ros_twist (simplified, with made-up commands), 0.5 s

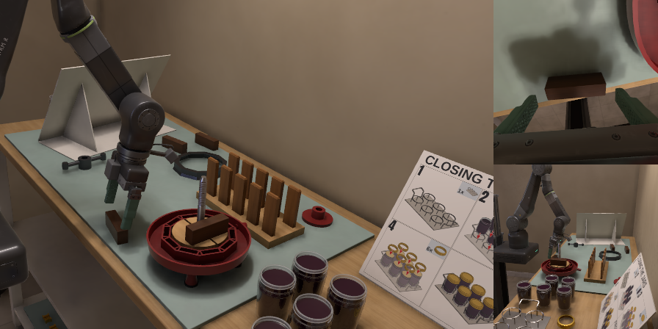R 366 -111 69, -24 4 -97, -17 -98 0, 110. Base. Camera -44 -929 600, 63 66 -40, 75 -66 10

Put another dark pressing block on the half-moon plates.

twist: {linear: {x: 0.001, y: 0.001, z: -0.047}, angular: {x: 0.00, y: 0.00, z: 0.01}}
gripper: {position: 0.110}
cmd_vel: {linear: {x: 0.000, y: 0.000}, angular: {z: 0.000}}
